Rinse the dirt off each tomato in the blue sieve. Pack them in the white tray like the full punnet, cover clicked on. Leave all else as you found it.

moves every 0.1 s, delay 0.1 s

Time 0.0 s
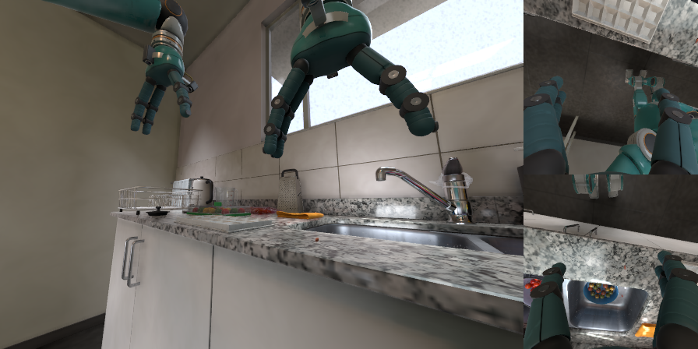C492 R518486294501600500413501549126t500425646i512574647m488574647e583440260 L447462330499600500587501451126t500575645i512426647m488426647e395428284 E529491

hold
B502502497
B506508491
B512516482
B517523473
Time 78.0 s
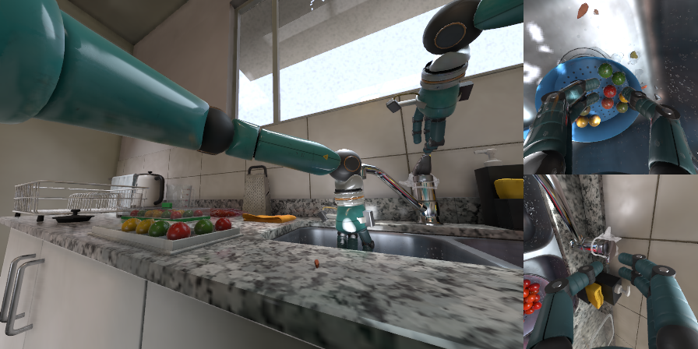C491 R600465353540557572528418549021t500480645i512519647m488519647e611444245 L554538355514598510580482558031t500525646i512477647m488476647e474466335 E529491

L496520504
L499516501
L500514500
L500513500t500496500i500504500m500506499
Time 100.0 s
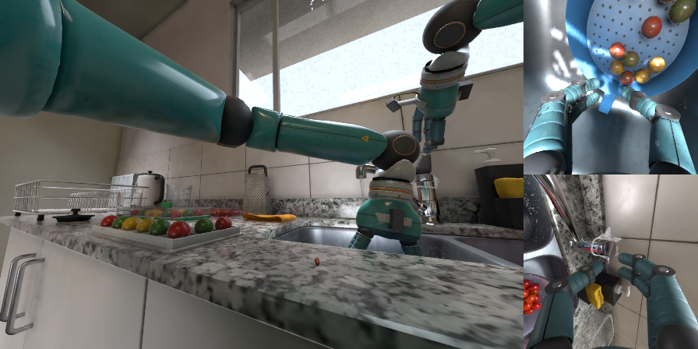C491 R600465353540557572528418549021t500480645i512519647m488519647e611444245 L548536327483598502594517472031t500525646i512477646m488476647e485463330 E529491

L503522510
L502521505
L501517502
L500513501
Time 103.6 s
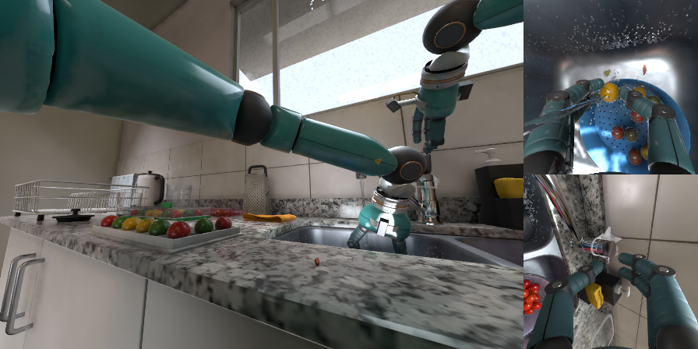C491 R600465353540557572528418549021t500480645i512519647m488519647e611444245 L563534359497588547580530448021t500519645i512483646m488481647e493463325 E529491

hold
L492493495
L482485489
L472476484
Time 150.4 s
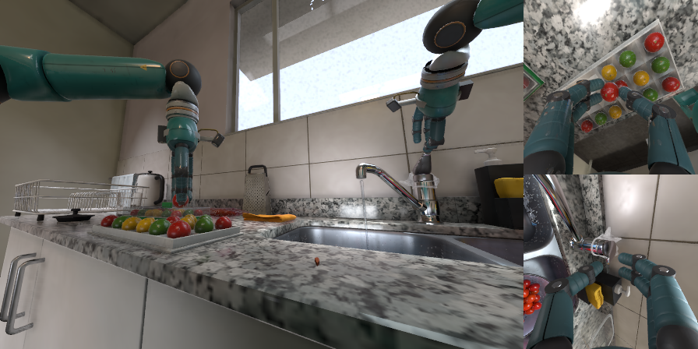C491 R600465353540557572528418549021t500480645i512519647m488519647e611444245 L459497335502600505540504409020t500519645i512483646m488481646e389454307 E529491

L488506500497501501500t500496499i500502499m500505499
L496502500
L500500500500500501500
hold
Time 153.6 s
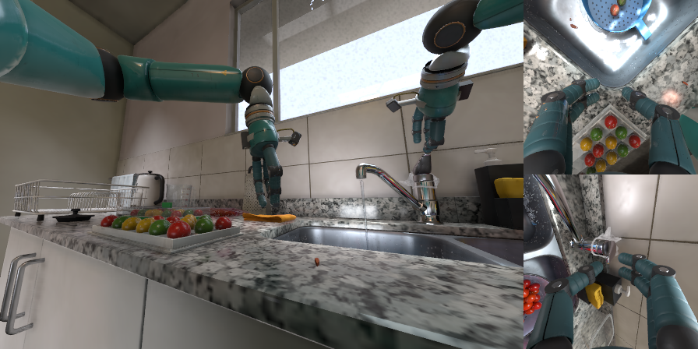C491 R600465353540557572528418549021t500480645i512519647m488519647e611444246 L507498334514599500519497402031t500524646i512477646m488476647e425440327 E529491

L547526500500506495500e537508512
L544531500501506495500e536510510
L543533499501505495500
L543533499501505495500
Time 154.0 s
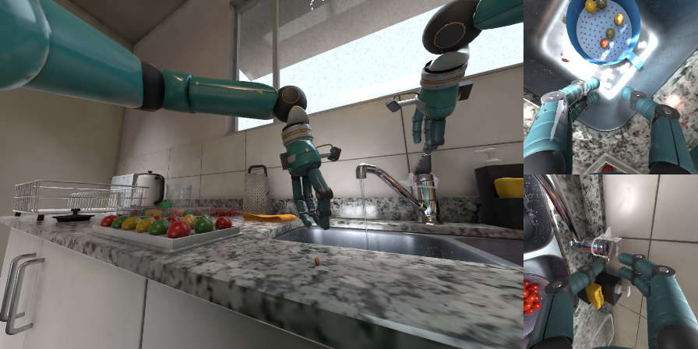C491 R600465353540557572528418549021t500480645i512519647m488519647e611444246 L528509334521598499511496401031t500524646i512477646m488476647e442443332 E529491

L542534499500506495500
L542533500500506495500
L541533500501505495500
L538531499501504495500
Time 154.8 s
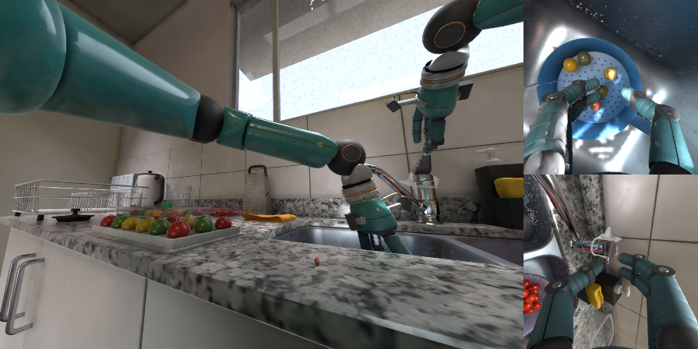C491 R600465353540557572528418549021t500480645i512519647m488519647e611444245 L560534333531595496497497400031t500524646i512477646m488476647e470459335 E529491

hold
hold
hold
hold
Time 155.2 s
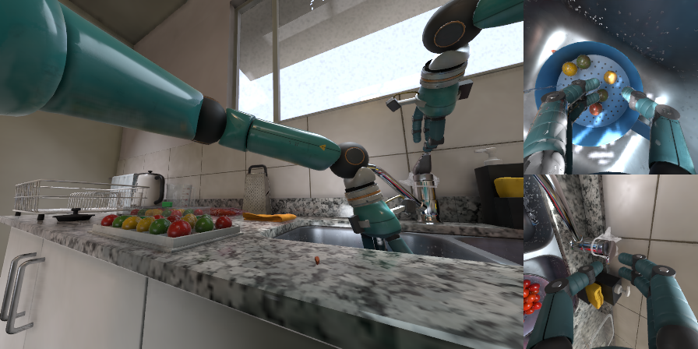C491 R600465353540557572528418549021t500480645i512519647m488519647e611444246 L561534334532595496496497400031t500524646i512477646m488476647e471459335 E529491

L507507499
L513514499
L513520498499500500500
L509522499
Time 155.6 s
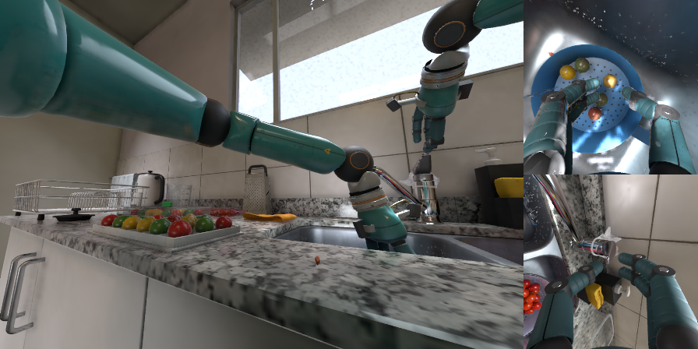C491 R600465353540557572528418549021t500480645i512519647m488519647e612444246 L564537333532595496496497400031t500524646i512477646m488476647e474462335 E529491

L504520499
L501515500
L500514500
L500512500t500496500i500504500m500505499
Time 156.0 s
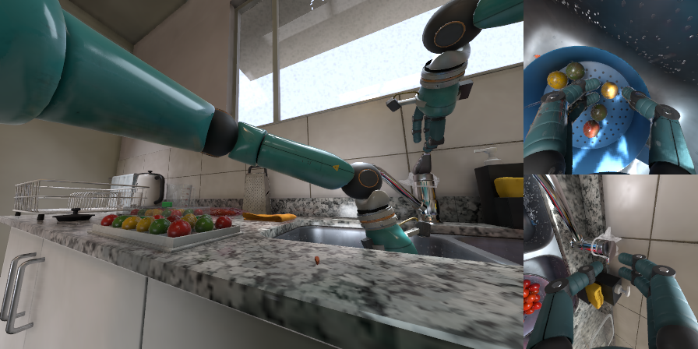C491 R600465353540557572528418549021t500480645i512519647m488519647e611444246 L566546333532595496497497400031t500524646i512477646m488476647e477468334 E529491

L500508500t500495500m500506499
L500505500t500495500i500505500
Lt500499500i500501500m500501500
Lt500496498i500502499m500502499
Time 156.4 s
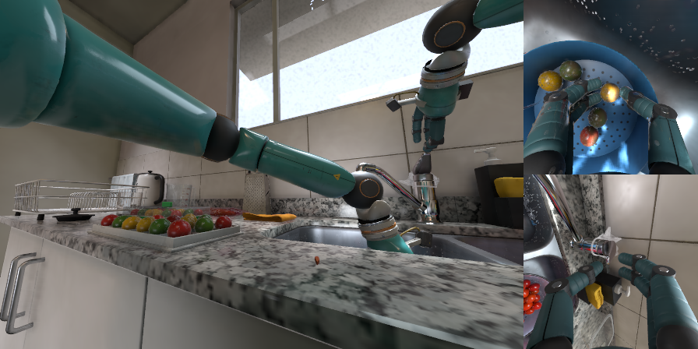C491 R600465353540557572528418549021t500480645i512519647m488519647e611444246 L566549333532595496497497400023t500521646i512481646m488480646e478469334 E529491

Lt500494498i500503499m500504499
Lt500494498
Li500503499m500506498
hold
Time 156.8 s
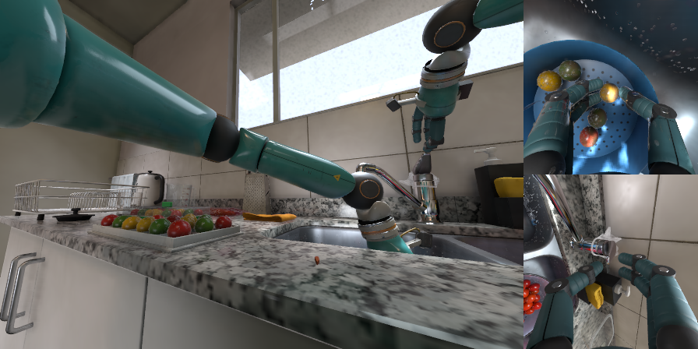C491 R600465353540557572528418549021t500480645i512519647m488519647e611444246 L566549333532595496497497400021t500519645i512482646m488480646e478469334 E529491

Li500503499
L500498500501500500500t500495499m500505499
L500490500503500499500
L500480502505501498500
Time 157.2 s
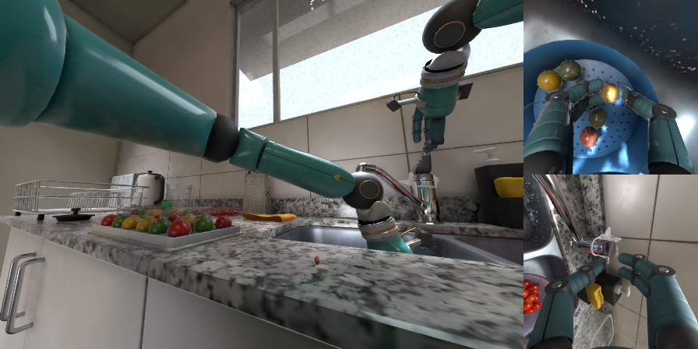C491 R600465353540557572528418549021t500480645i512519647m488519647e611444246 L566549333532595497496498400021t500519645i512482646m488481646e477468334 E529491

L499471508508501498500
L497470516511501498500e493473497
L495478529512501498500
L494488539512501498500
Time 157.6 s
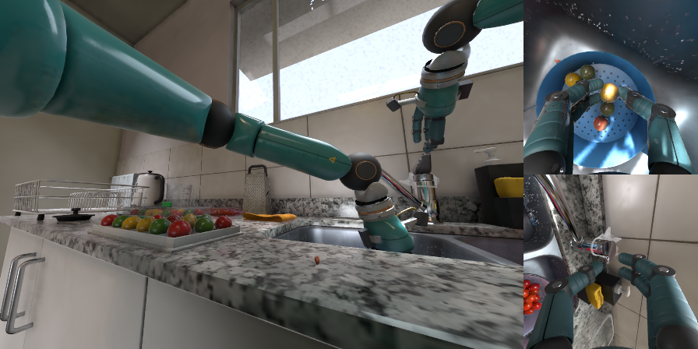C491 R600465353540557572528418549021t500480645i512519647m488519647e611444245 L566537338535593509495511401021t500519645i512482646m488481646e474458334 E529491

L494494542511501498500
L494495538510501498500
L495496530508501498500t500494498
L497497520506500498500
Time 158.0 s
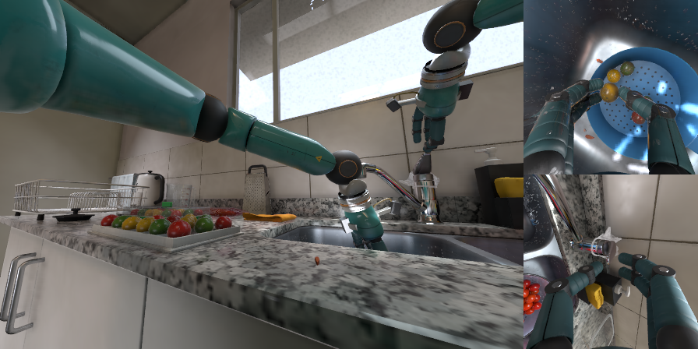C491 R600465353540557572528418549021t500480645i512519647m488519647e611444245 L563534355538590523494527404021t500519645i512482646m488481646e470458335 E529491

L499498510503500499500
hold
hold
hold
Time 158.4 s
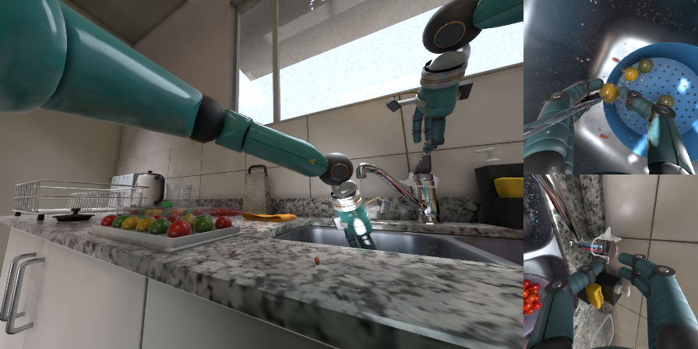C491 R600465353540557572528418549021t500480645i512519647m488519647e611444245 L563534359539588526495530405021t500519645i512482646m488480646e470458335 E529491

hold
L492493498499500501500
L482484497499499502500
L472474497498499503500
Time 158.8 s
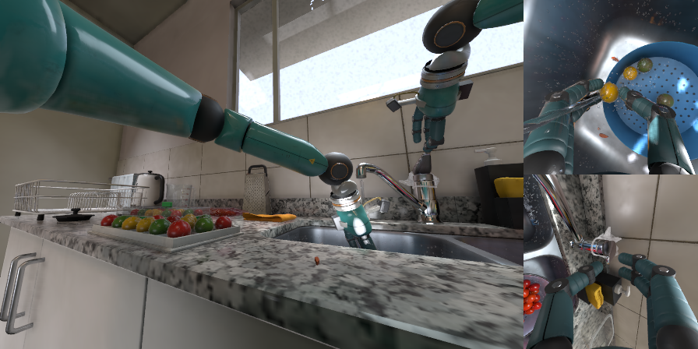C491 R600465353540557572528418549021t500480645i512519647m488519647e611444246 L560532359538589525494530405021t500519645i512482646m488480646e466456335 E529491

L466468495497499504500
L464465494496499505500
L463464494496499505500e468476494
L462465495496498505500
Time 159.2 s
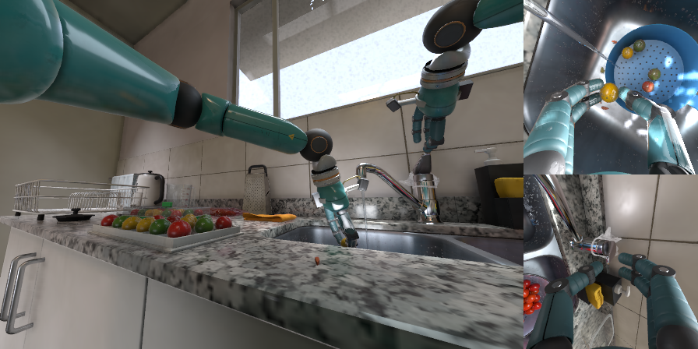C491 R600465353540557572528418549021t500480645i512519647m488519647e612444245 L548520357534591523494526404020t500519645i512482646m488480646e456450335 E529491

L462465494497498505500
L460467494497499505500
L458470494496499505500
L455475493496498505500
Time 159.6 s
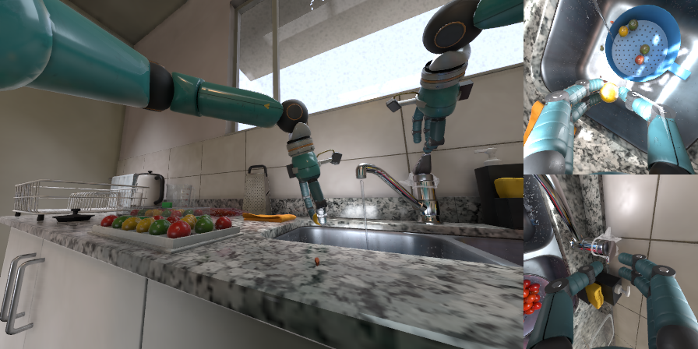C491 R600465353540557572528418549021t500480645i512519647m488519647e611444245 L531505354527594519495521402020t500519645i512482646m488480646e442442332 E529491

L453481493496498505500
L451487493496499505500
L449493493496499505500e462501487
L449496492497498505500
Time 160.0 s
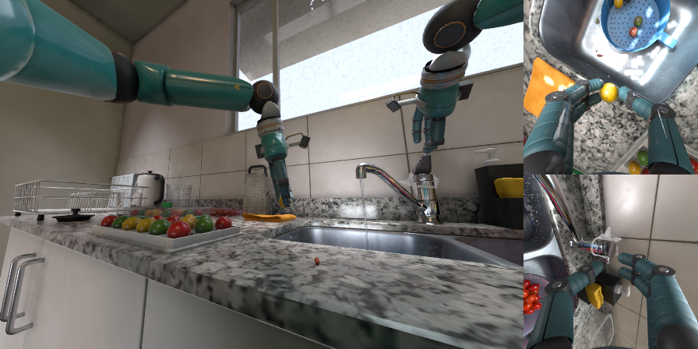C491 R600465353540557572528418549021t500480645i512519647m488519647e611444245 L508497350520597513496515401020t500519645i512482646m488480646e421441326 E529491

L449498492497498505500
L449499492496499505500
L449500492496499505500
L449499492497498505500
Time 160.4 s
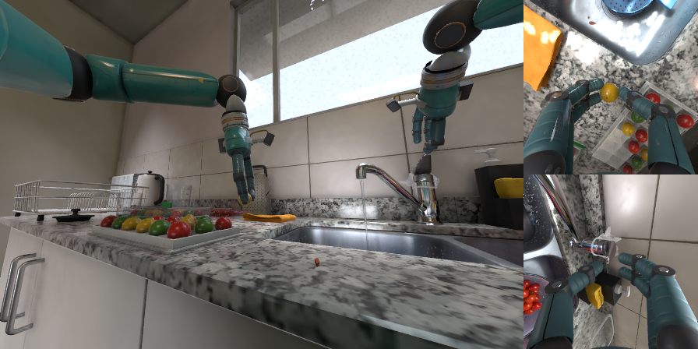C491 R600465353540557572528418549021t500480645i512519647m488519647e611444245 L485496347513599509497510400020t500519645i512482646m488480646e405446319 E529491

L449499492497498505500
L450499493496499505500
L450500493496499505500
L451503493497499505500
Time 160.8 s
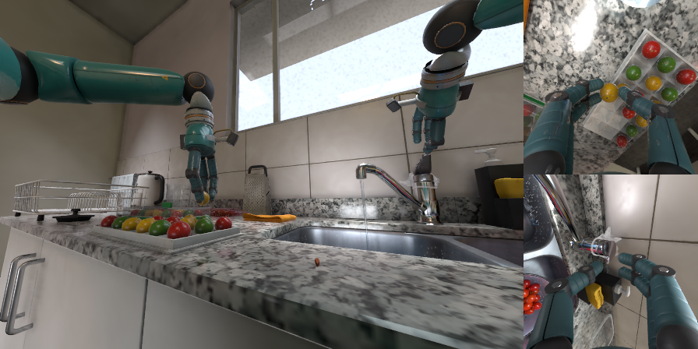C491 R600465353540557572528418549021t500480645i512519647m488519647e612444245 L463496343507600504499505400020t500519645i512482646m488480646e391453310 E529491

L454506493497499505500
L464509494497499504500
L476509496498499503500
L488506498
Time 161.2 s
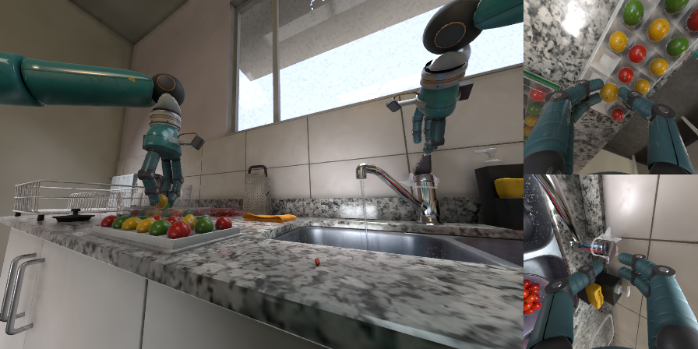C491 R600465353540557572528418549021t500480645i512519647m488519647e612444245 L447498340502600501500501400020t500519645i512482646m488480646e384457303 E529491

hold
hold
hold
hold
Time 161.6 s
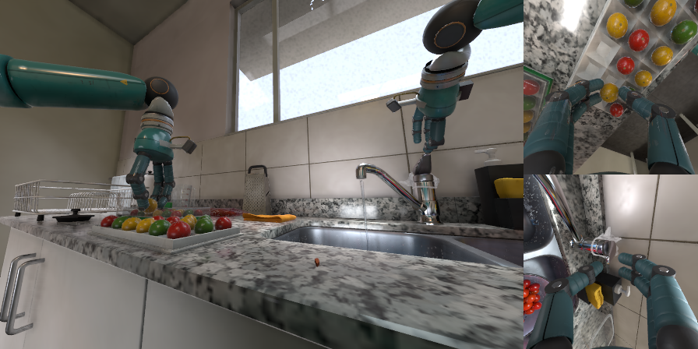C491 R600465353540557572528418549021t500480645i512519647m488519647e611444245 L444500340500600500500500400020t500519645i512482646m488480646e383458301 E529491

hold
L500505500
L501511500
L501514500
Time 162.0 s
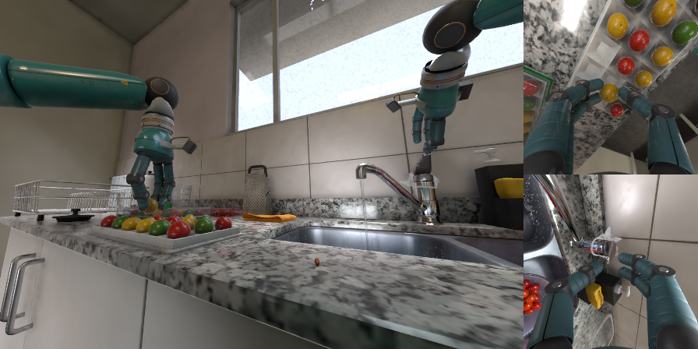C491 R600465353540557572528418549021t500480645i512519647m488519647e611444245 L444500340500600500501500400020t500519645i512482646m488480646e383458301 E529491

L501512500t500496499m500504499
L501508500t500499500i500501500m500501500
L501505500t500501500i500499500m500499500
Lt500502500i500498500m500498500
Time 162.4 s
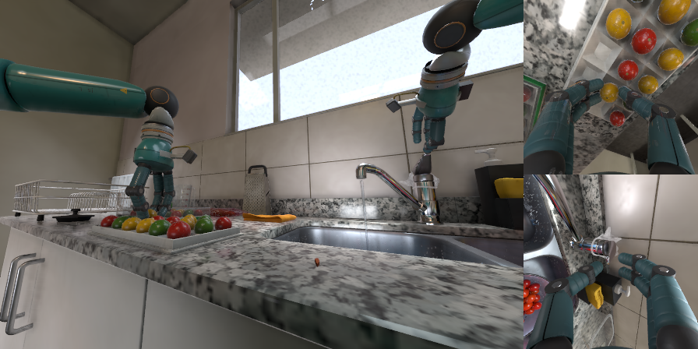C491 R600465353540557572528418549021t500480645i512519647m488519647e611444245 L444506340500600500501500400021t500520646i512482646m488480647e382459300 E529491

Lt500503500i500496500m500496500
Lm500497500
Lt500503500i500498500m500498500
Li500498501
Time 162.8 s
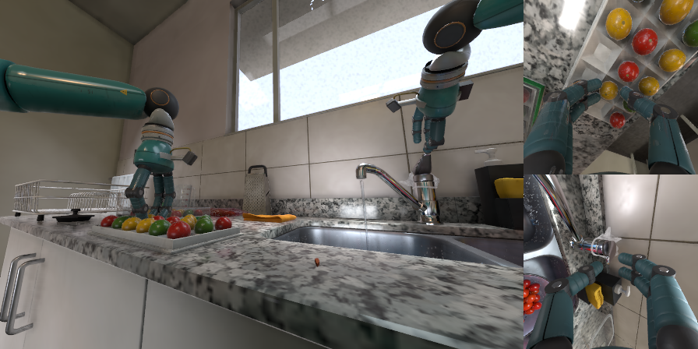C491 R600465353540557572528418549021t500480645i512519647m488519647e611444245 L444506340500600500501500400027t500522646i512479646m488477647e382459300 E529491

hold
L500498500t500501500
L500487500i500499500
L504477500
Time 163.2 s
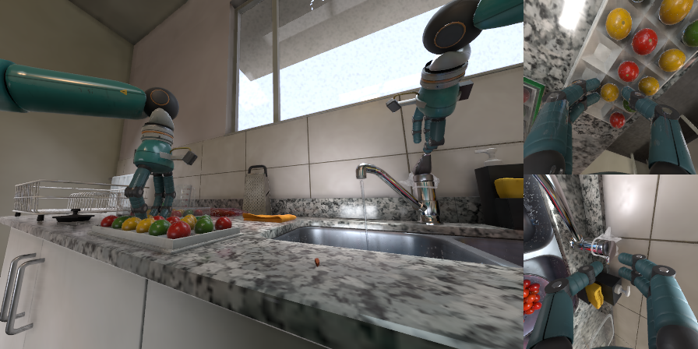C491 R600465353540557572528418549021t500480645i512519647m488519647e611444245 L444505340500600500501500400030t500524646i512477647m488476647e383458300 E529491

L521478500500501500500
L539485500500502500500
L551493499500502500500
L555498499500502500500
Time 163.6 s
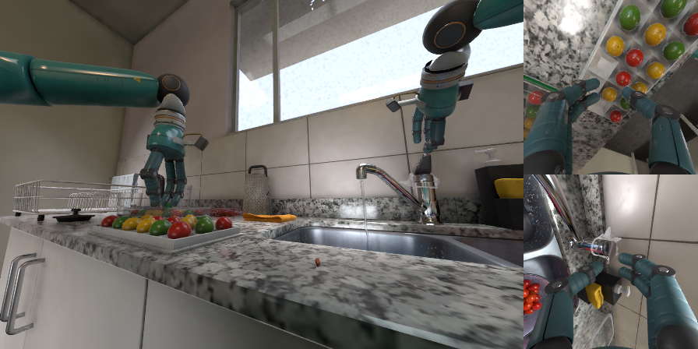C491 R600465353540557572528418549021t500480645i512519647m488519647e612444246 L453497340500600500499500400031t500524646i512477647m488476647e388455307 E529491

L555500499499502500500e540479529
L555500500500502500500
L555499499500502500500
L555501499500502499500
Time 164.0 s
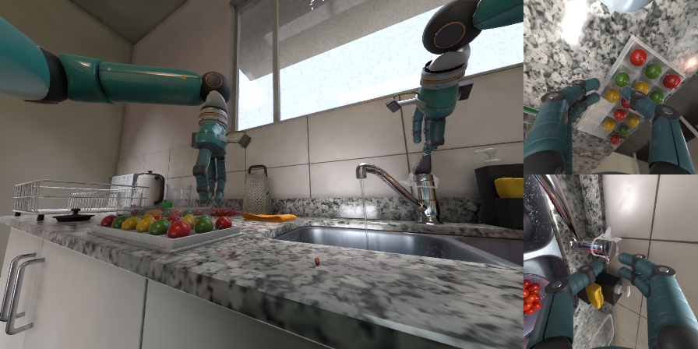C491 R600465353540557572528418549021t500480645i512519647m488519647e611444245 L479497340499600500496500400031t500524646i512477647m488476647e411444322 E529491

L555501500500502499500e548486517
L554502500500502499500
L554505499501502499500
L553511499500503500500
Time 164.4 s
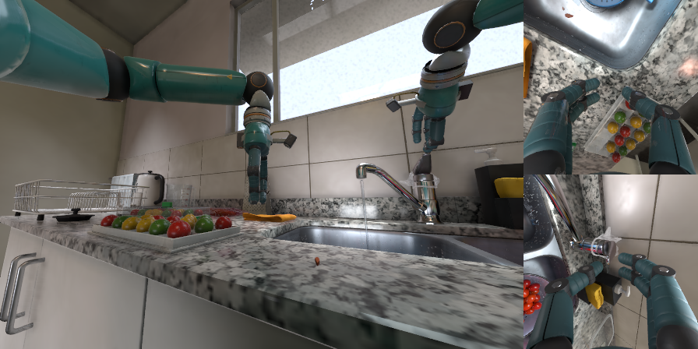C491 R600465353540557572528418549021t500480645i512519647m488519647e611444245 L503497339500600500493499400031t500524646i512477647m488476647e433440329 E529491

L551519499500503500500
L548527500500502499500e546507507
L543533500501502499500e542510505
L539536500501502499500e540514504
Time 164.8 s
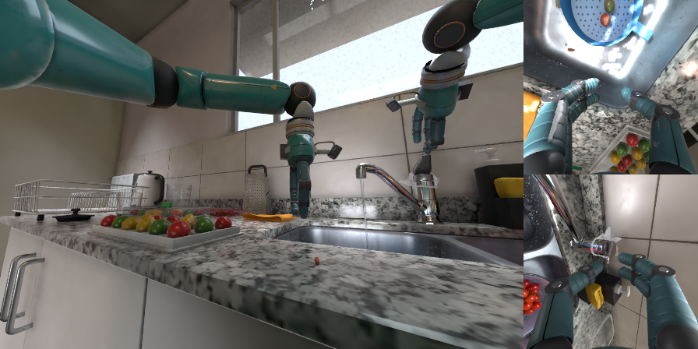C491 R600465353540557572528418549021t500480645i512519647m488519647e611444246 L524506339499600499489499401031t500524646i512477647m488476647e453442332 E529491

L538539499500502499500
L538540499500502499500
L537540499500503500500
L534537500
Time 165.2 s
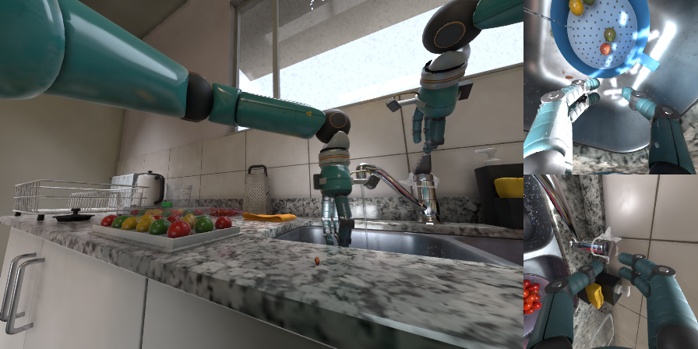C491 R600465353540557572528418549021t500480645i512519647m488519647e611444246 L539521339500600499487499401031t500524646i512477647m488476647e466449333 E529491

L528529500501502499500
L520520500
L510510500
hold
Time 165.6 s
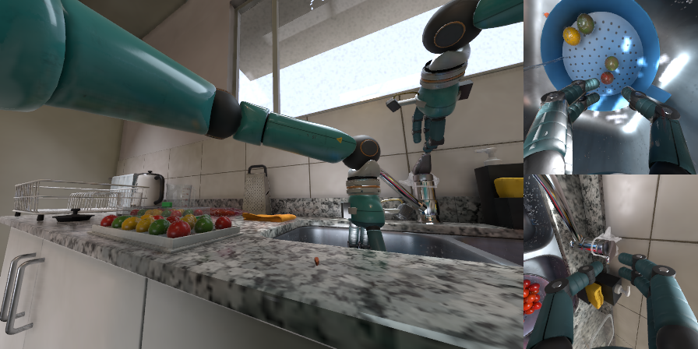C491 R600465353540557572528418549021t500480645i512519647m488519647e611444245 L551534339500600500484500401031t500524646i512477647m488476647e479458332 E529491

hold
hold
L500500500
hold
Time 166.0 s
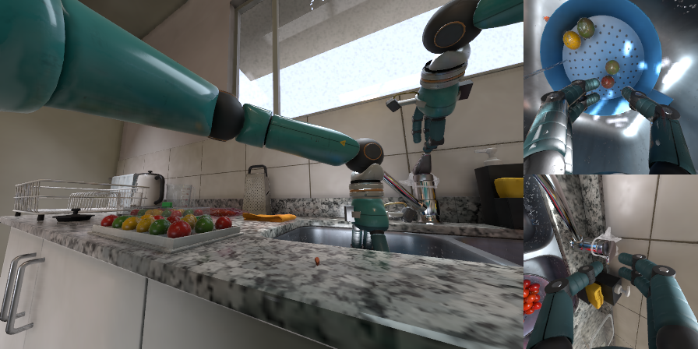C491 R600465353540557572528418549021t500480645i512519647m488519647e611444245 L552534339500600500484500401031t500524646i512477647m488476647e480459332 E529491

L500501499
L506506498
L512512496
L513519496
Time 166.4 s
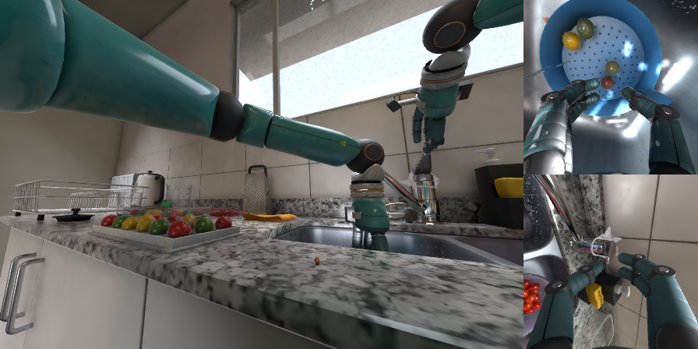C491 R600465353540557572528418549021t500480645i512519647m488519647e611444245 L554536338500600500484500401031t500524646i512477647m488476647e483461331 E529491

L510522497
L505521499e509508497
L502516500e504507499
L500513500e502506500
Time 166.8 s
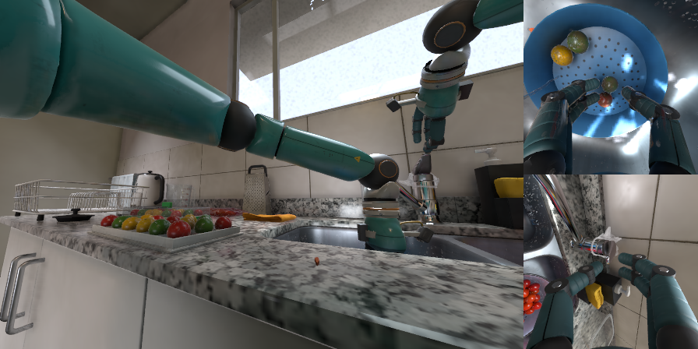C491 R600465353540557572528418549021t500480645i512519647m488519647e611444245 L557544337500600500484500401031t500524646i512477647m488476647e486465330 E529491

L500513499t500496500i500503500m500503500
L500508500t500495500i500505500m500505500
L500505500t500495500m500505500
L500502500t500499500i500501500m500502500
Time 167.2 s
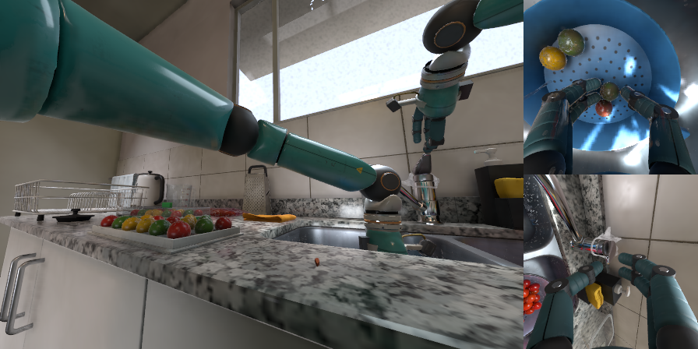C491 R600465353540557572528418549021t500480645i512519647m488519647e611444245 L557549337500600500484500401025t500521646i512479647m488479647e487467330 E529491

Lt500497498i500501499m500502499
Lt500493497i500503498m500505498
hold
hold
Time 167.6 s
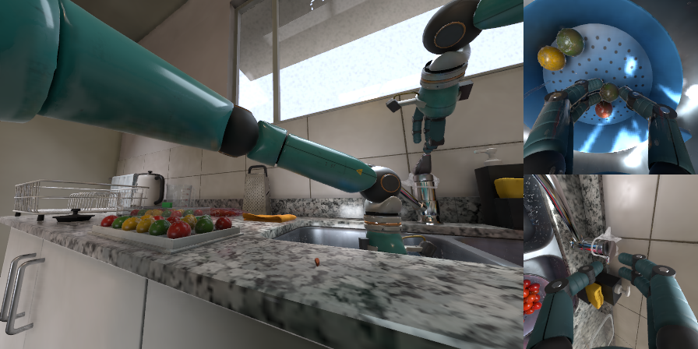C491 R600465353540557572528418549021t500480645i512519647m488519647e611444245 L557550337500600500484500401022t500520645i512481646m488480646e487468330 E529491

Lt500495499i500502500
L500498500
L500491500502500497500
L500482500504499493500
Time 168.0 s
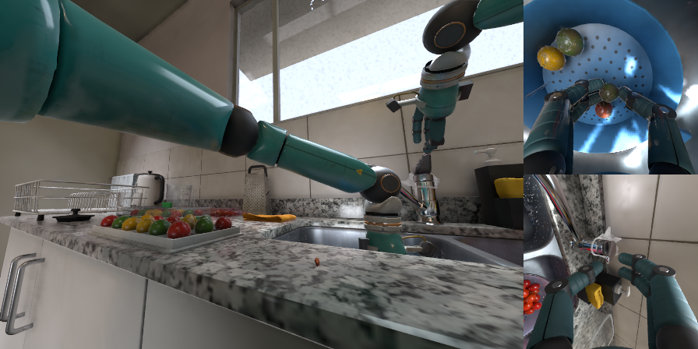C491 R600465353540557572528418549021t500480645i512519647m488519647e611444245 L557549337500600500484500401021t500519645i512482646m488480646e486466330 E529491

L500474504506499490500
L500472510507499488500i500503499m500506498
L504477521508499486500
L507486530509498485500
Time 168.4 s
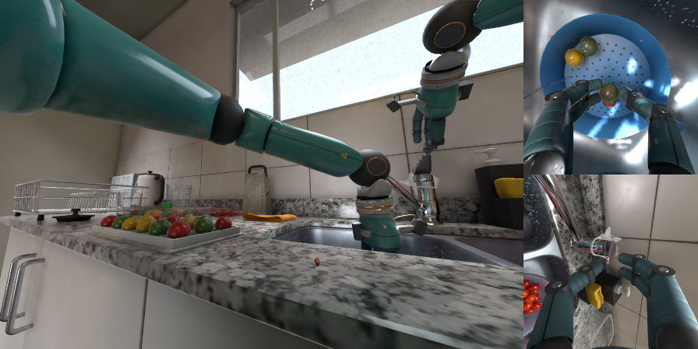C491 R600465353540557572528418549021t500480645i512519647m488519647e611444245 L558540339513599509486510402021t500519645i512482646m488480646e479460332 E529491

L508492535509498486500t500496499m500505499
L507494535508499487500t500497499i500501500m500504499
L506495528506499490500m500503499
L505497520505499492500t500496499
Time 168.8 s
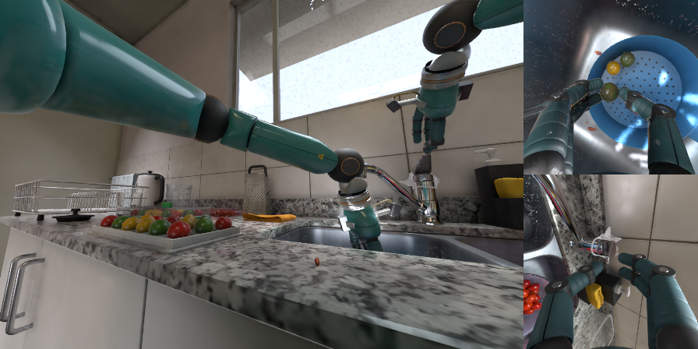C491 R600465353540557572528418549021t500480645i512519647m488519647e611444245 L561535353533592521492525404021t500519645i512482646m488480646e471459335 E529491

L503499510
hold
hold
hold
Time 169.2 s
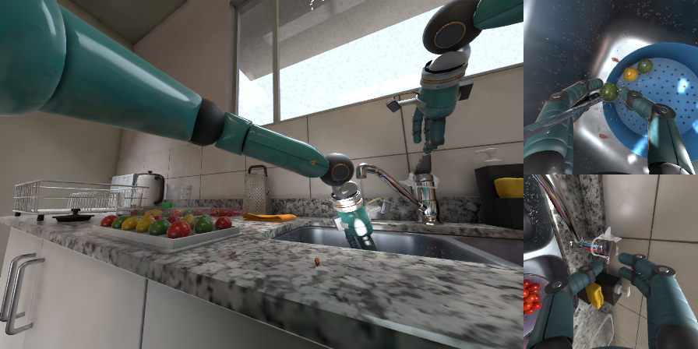C491 R600465353540557572528418549021t500480645i512519647m488519647e611444245 L563534359539588526495530405021t500519645i512481646m488480646e469460335 E529491

hold
L491491499499500501500
L481481498499500502500e484484500
L471471498498499503500e474477499
